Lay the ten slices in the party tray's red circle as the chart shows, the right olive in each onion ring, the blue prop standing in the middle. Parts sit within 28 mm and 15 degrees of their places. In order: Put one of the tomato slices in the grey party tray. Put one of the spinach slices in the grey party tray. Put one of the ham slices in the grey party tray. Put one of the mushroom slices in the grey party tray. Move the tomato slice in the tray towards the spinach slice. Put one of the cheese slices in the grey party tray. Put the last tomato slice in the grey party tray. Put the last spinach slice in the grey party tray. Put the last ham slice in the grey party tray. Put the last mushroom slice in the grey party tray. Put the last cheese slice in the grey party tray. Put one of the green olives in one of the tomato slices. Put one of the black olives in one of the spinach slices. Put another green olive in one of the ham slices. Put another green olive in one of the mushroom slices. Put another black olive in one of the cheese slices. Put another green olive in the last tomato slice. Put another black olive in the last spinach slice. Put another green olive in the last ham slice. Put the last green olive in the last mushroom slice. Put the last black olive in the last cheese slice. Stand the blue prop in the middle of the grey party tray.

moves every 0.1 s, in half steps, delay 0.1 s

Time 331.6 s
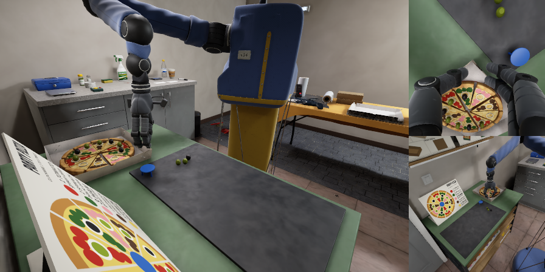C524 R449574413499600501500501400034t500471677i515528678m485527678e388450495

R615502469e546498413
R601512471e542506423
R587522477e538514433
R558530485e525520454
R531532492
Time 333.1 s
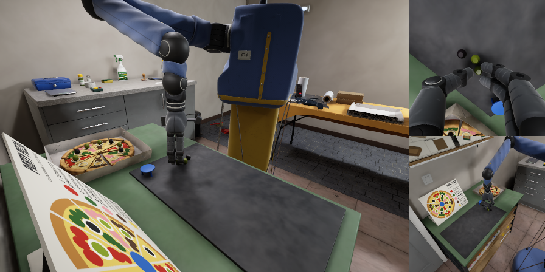C524 R477587404500600500500500400014t500481676i515518678m485518678e402456467

R503508500t500504500i500496500m500496500
R503502500i500497500
Rt500502499
Ri500498499
R501496501m500498499
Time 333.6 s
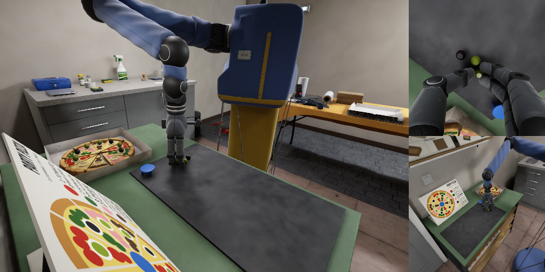C524 R477589404500600500500500400009t500484676i515515678m485516678e402458466

R501488501i500498500
R503478503i500499500
R501460501e498474510
R493444501m500499500
R465438504500506500500
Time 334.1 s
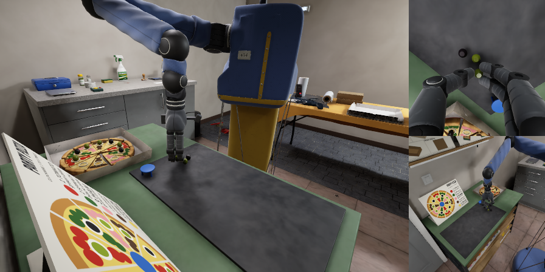C524 R476583404500600500500500400008t500484676i515514678m485515677e401455467

R429444508500512500500
R401464510500520500500e455490577
R387480510500526500500e455498580
R382492511501528501500e457512576
R381494510501528501500e460514576
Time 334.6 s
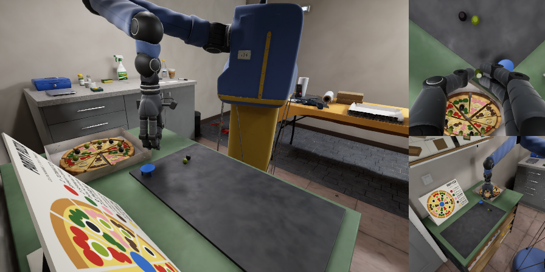C524 R454574407500600500484500401008t500484676i515514678m485516678e392450484

R382498511501528501500e465514570
R385502511500528500500e471516565
R395508510499528501500e475518555
R414516509500526503500e483522537
R443524505500522503500e488522520
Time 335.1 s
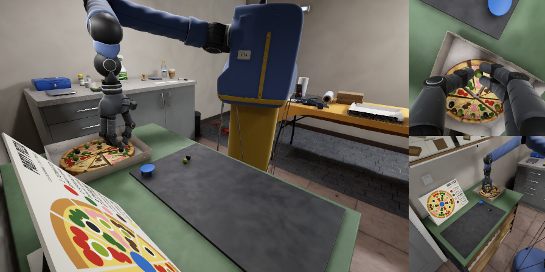C524 R423575409501600500460500409008t500484676i515514678m485516678e384453503

R469530505500516503500
R489518503500508503500
hold
hold
hold
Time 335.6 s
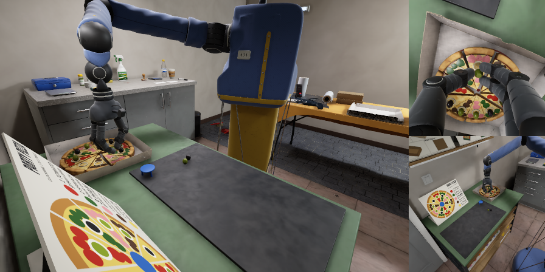C524 R417580410500600500451500413008t500484676i515514678m485516678e382457505

hold
hold
R503516500
R503534500
R503536503
R501522501t500501500
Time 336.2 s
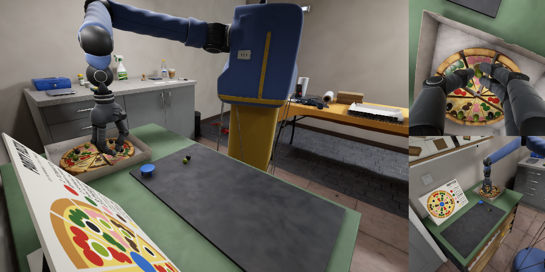C524 R417584410500600501451501413008t500484676i515514678m485516678e382459504

R501508501
R504500501m500498500
Rm500499500
hold
hold
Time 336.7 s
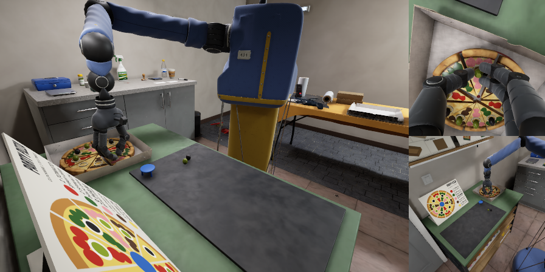C524 R417587410500600500451500413008t500484676i515514677m485515678e382460504

Rt500501500
Rt500499500i500501500m500501500
Rt500498500i500503500m500503500
Rt500496500i500504500m500504500
hold
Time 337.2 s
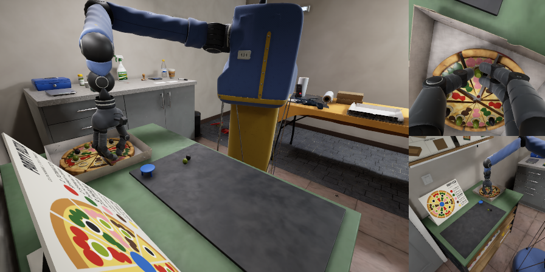C524 R417587410500600500451500413009t500483676i515514677m485515677e382460504

Ri500504501m500504501
Ri500504501m500504501
R501496501t500496500i500508501m500507501
R501486501t500492500i500514501m500514501
R504472501t500492500i500515501m500510501e500486506
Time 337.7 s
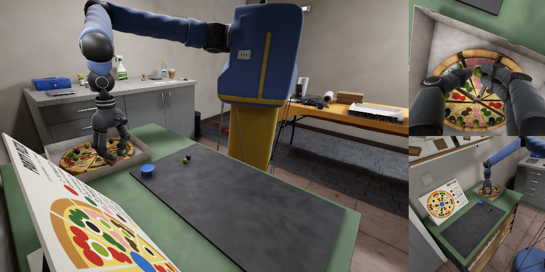C524 R417587410500600500451500413017t500479676i515518677m485520677e382460504

R513454502i500506500m500504500e503478503
R527442499500498500500e503474503
R561448496500486500500i500497500e510480482
R595464497500472500500e517480463
R617482494501454501500e523480447
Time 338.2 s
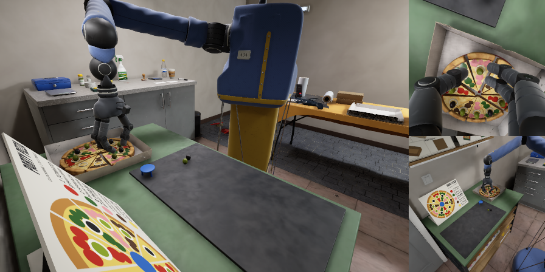C524 R425576410500600500457500410034t500471676i515528678m485528678e384454501

R629490494503440500500e530484431
R632496494501434499500e535488427
R632498494501434499500e538490424
R629500497500434500500e543492421
R625504496500436500500e548492420
